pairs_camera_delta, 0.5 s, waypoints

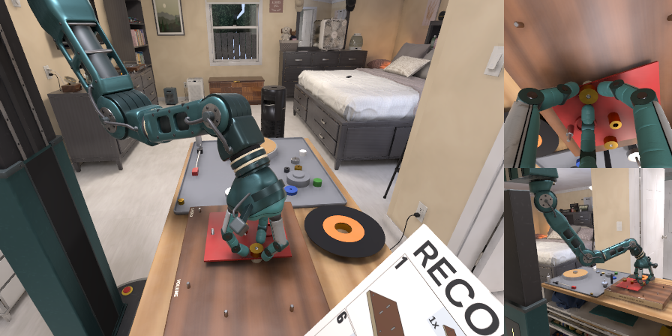R 9 143 480, 1 88 47, -69 -33 64, 30, tips 0 -23 152, 20 12 152, -21 12 152. Base. Camera 423, -1 -88 -47

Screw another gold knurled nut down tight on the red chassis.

position x=+0 y=+0 z=+0 grip=-22 thumb thumb_x=+0 thumb_y=+11 thumb_z=-2 index index_x=-11 index_y=-6 index_z=-4 middle middle_x=+11 middle_y=-6 middle_z=-4 | base forward=+0 left=+0 turn_left=+0.0
